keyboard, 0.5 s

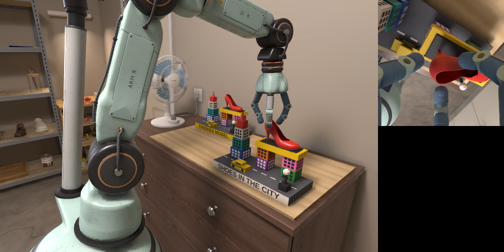R 248 197 660, 5 100 0, 62 -3 -78, 44, tips 0 -30 147, 26 15 147, -26 15 146. Base. Camera 1275, 0 30 95, 100 1 0

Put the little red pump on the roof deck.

> d29 r53 s4 j2 z49 thumb 0 -22 0 index 18 11 0 middle -19 11 0
